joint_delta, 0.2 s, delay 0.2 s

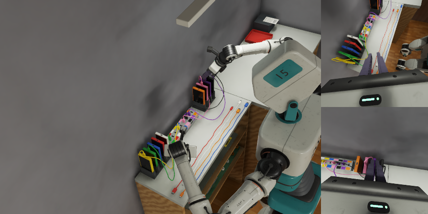R joints 99 53 -87 102 -109 76 51, 600 -262 191, 56 0 -83, 0 -100 0, 6. L joints 98 80 -75 116 -65 78 -25, 421 258 231, 26 -49 -83, -89 -45 -2, 19. Torso joints 353. Base. Camera -141 1035 1544, 44 -53 -72, -83 -55 -11

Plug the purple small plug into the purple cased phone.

R497499499498497497500494 L500500500500500500500500 B500500500
